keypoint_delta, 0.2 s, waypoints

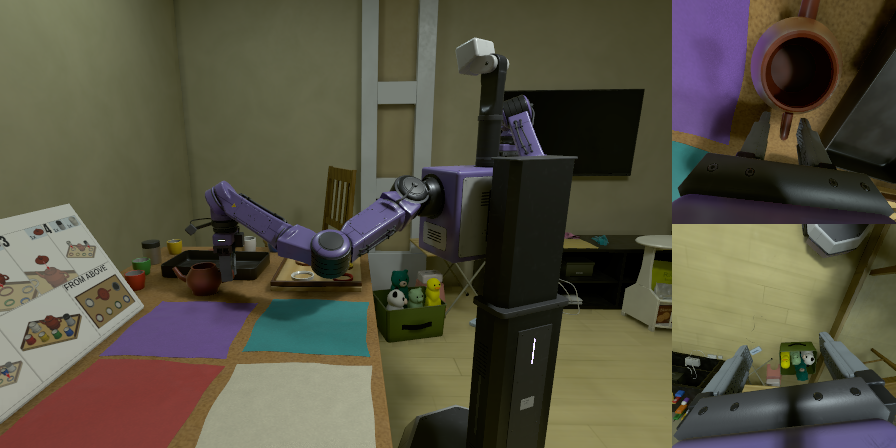R 739 151 1654, 0 100 0, -94 0 -35, 94. L -297 360 980, 0 100 0, -6 0 100, 38. Base. Camera 410, 0 22 98, 100 1 0

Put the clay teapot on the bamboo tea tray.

R500500500 L501518500499500496497501504 B500500500
